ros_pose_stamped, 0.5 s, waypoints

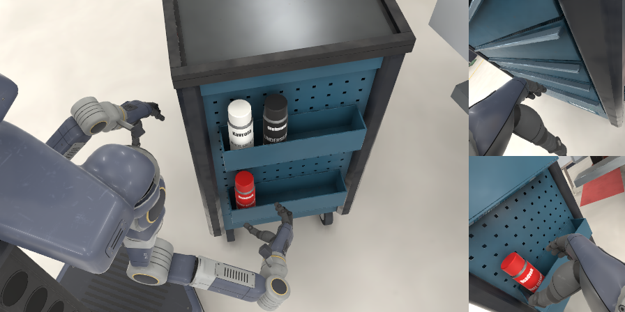R 329 -375 540, 56 75 -34, 80 -60 0, 88, tips 15 -5 124, 21 98 126, 4 98 125, -12 99 122, -28 98 106. L 397 -24 699, 4 -5 -100, -99 15 -4, 96, tips 15 12 123, 21 -106 124, 4 -106 125, -13 -107 122, -28 -104 102. Camera -208 -549 1717, 50 23 -84, 34 -94 -5
right_pose: {position: {x: 0.3288, y: -0.3747, z: 0.5400}, orientation: {x: -0.733, y: -0.365, z: -0.513, w: 0.258}}
right_gripper: {position: 0.0881}
right_thumb: {thumb_x: 0.0150, thumb_y: -0.0047, thumb_z: 0.1245}
right_index: {index_x: 0.0210, index_y: 0.0984, index_z: 0.1255}
right_middle: {middle_x: 0.0040, middle_y: 0.0984, middle_z: 0.1253}
right_ring: {ring_x: -0.0124, ring_y: 0.0992, ring_z: 0.1216}
right_little: {little_x: -0.0279, little_y: 0.0976, little_z: 0.1059}
left_pose: {position: {x: 0.3972, y: -0.0245, z: 0.6990}, orientation: {x: 0.651, y: -0.759, z: 0.032, w: 0.003}}
left_gripper: {position: 0.0960}
left_thumb: {thumb_x: 0.0150, thumb_y: 0.0120, thumb_z: 0.1231}
left_index: {index_x: 0.0211, index_y: -0.1056, index_z: 0.1242}
left_middle: {middle_x: 0.0040, middle_y: -0.1062, middle_z: 0.1253}
left_ring: {ring_x: -0.0126, ring_y: -0.1069, ring_z: 0.1215}
left_little: {little_x: -0.0282, little_y: -0.1044, little_z: 0.1022}

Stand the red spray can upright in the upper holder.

right_pose: {position: {x: 0.3292, y: -0.3754, z: 0.5359}, orientation: {x: -0.733, y: -0.364, z: -0.514, w: 0.257}}
right_gripper: {position: 0.0876}
right_thumb: {thumb_x: 0.0152, thumb_y: -0.0044, thumb_z: 0.1240}
right_middle: {middle_x: 0.0040, middle_y: 0.0976, middle_z: 0.1253}
right_ring: {ring_x: -0.0125, ring_y: 0.0995, ring_z: 0.1217}
right_little: {little_x: -0.0282, little_y: 0.0990, little_z: 0.1056}
left_pose: {position: {x: 0.3974, y: -0.0254, z: 0.6946}, orientation: {x: 0.651, y: -0.759, z: 0.033, w: 0.003}}
